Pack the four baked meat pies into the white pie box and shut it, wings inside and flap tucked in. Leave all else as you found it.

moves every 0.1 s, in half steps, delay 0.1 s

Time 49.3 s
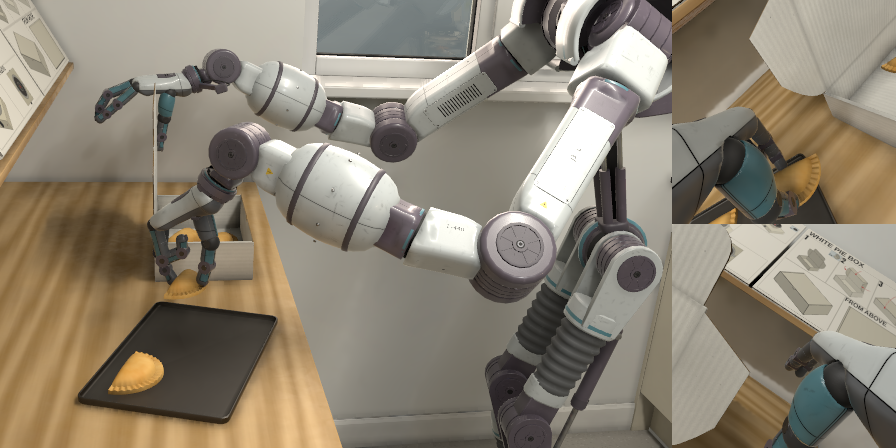C520 R393613696456588483416453473119t521486652i530630654m506630654e542614736 L447637567508600497598492485019t521470653i523417655m509444579e573611534

L514476581500514497500
L513478582500514497500
L513478590502516496500
L514480600501518494500
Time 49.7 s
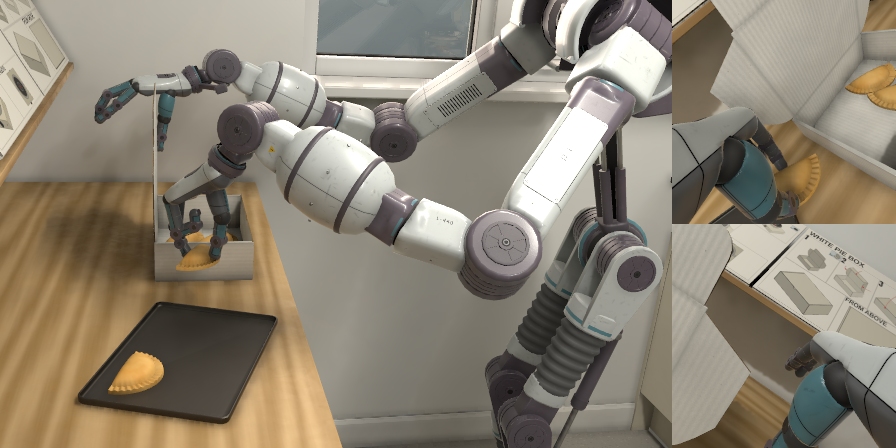C520 R393613695456588483416453473119t521486652i530630654m506630654e542614736 L450632584509600496596490475019t521470653i523417655m509444579e569612538

L515486604501518494500
L512488604499518496500
L512496604498516494500
L509502601499516493500
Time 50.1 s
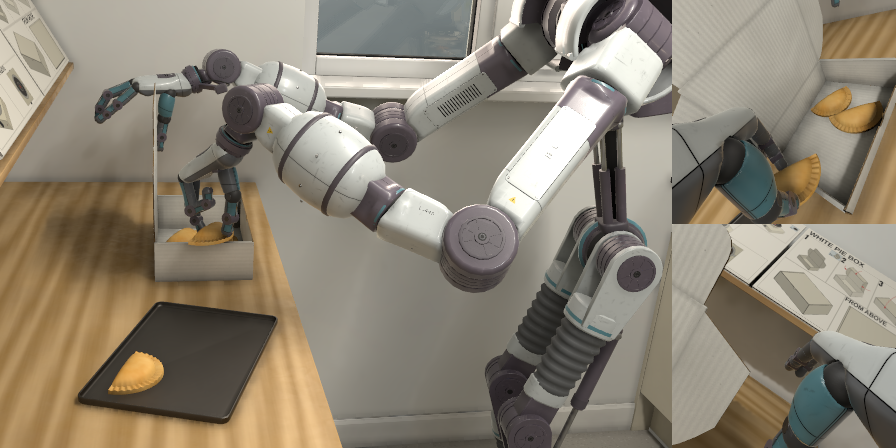C520 R393613695456588483416453473119t521486652i530630654m506630654e542614736 L453630606512599494592486463019t521470653i523417655m509444579e562613547

L507504585501512494500
L505504560500510497500
L504502533
hold
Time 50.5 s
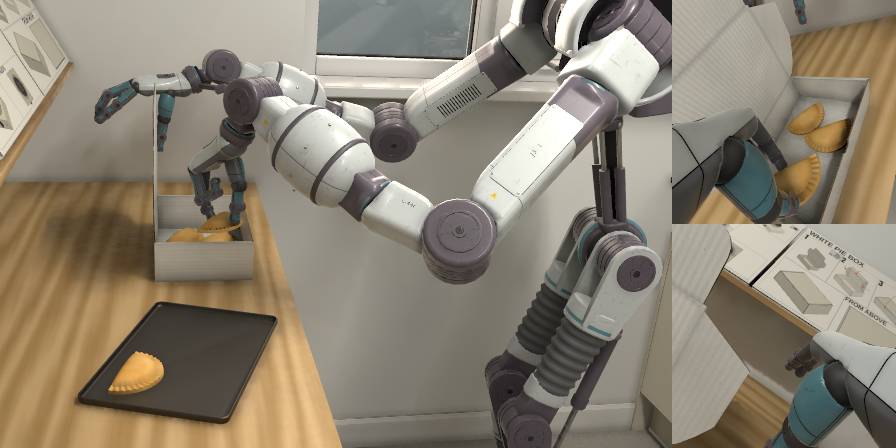C520 R393613696456588483416453473119t521486652i530630654m506630654e542614736 L454631619514599492589484456019t521470653i523417655m509444579e558614554

hold
hold
L500524500
L498550501
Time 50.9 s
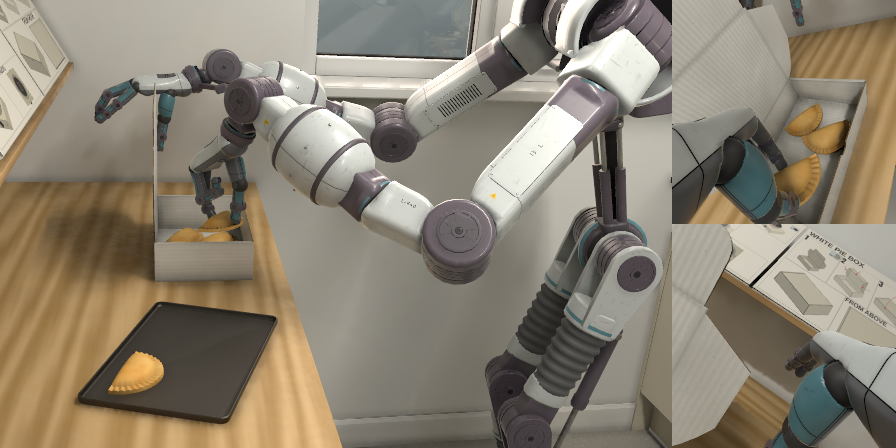C520 R393613695456588483416453473119t521486652i530630654m506630654e542614736 L454632619514599493589484457019t521470653i523417655m509444579e558614554

L501572502
L501570502500500500500
L501564502
L500550500500500500500
